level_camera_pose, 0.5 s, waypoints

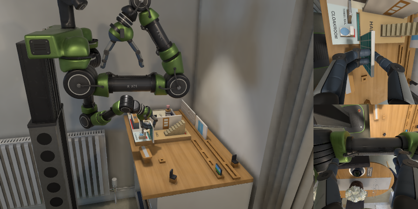R -131 196 906, 0 100 0, 97 0 22, 126, tips 0 -75 146, 12 74 147, -12 74 147. L -36 646 1253, 25 90 36, 95 -30 11, 2, tips 0 21 146, 12 2 136, -12 2 136. Base. Camera 1636, 0 37 93, 100 -1 0
R467549477500600500597500522126t500500500i500500500m500500500 L491662563525590536595470511002t500500500i500500500m500500500 B500500500

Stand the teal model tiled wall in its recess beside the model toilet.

L491662564525590536595470511000t500488496i500507496m500507496 B500584500
